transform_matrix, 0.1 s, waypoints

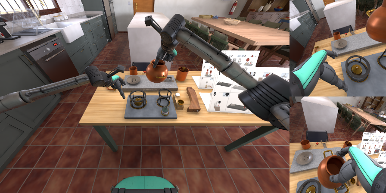R 646 -77 1043, 20 31 -93, 82 -57 -1, 68, tips 15 4 124, 23 87 126, 6 87 125, -10 43 56, -22 42 51. L 579 128 901, 6 -36 -93, -99 -17 0, 96, tips 15 12 123, 24 -106 124, 6 -106 125, -10 -40 66, -21 -39 59. Base. Head 0 38. Camera 144 0 1290, 70 0 -72, 0 -100 0
right matrix: 0.529 0.824 0.202 0.646 0.765 -0.566 0.307 -0.077 0.367 -0.008 -0.930 1.043; gripper: 0.068; thumb: 0.015 0.004 0.124; index: 0.023 0.087 0.126; middle: 0.006 0.087 0.125; ring: -0.010 0.043 0.056; little: -0.022 0.042 0.051
left matrix: 0.155 -0.986 0.062 0.579 -0.919 -0.167 -0.358 0.128 0.364 -0.001 -0.932 0.901; gripper: 0.096; thumb: 0.015 0.012 0.123; index: 0.024 -0.106 0.124; middle: 0.006 -0.106 0.125; ring: -0.010 -0.040 0.066; little: -0.021 -0.039 0.059
base: 0.000 0.000 0.000
head: -0.001 0.663

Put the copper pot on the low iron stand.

right matrix: 0.578 0.788 0.212 0.619 0.734 -0.616 0.286 0.000 0.356 -0.010 -0.935 0.994; gripper: 0.053; thumb: 0.018 0.040 0.119; index: 0.022 0.068 0.124; middle: 0.006 0.070 0.122
left matrix: 0.196 -0.977 0.083 0.573 -0.885 -0.213 -0.413 0.196 0.421 0.008 -0.907 0.900
head: -0.010 0.656
